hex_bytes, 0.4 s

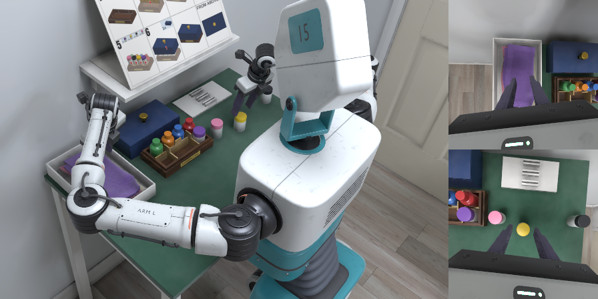R 147 1097 1314, -18 97 19, 74 0 67, 59. L -275 1052 1019, -16 95 28, 56 -15 82, 37. Base. Camera 1194, 5 70 71, 100 -8 0

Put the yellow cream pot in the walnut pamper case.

7EA8099548008008008A7800800800800800800B5E800800800
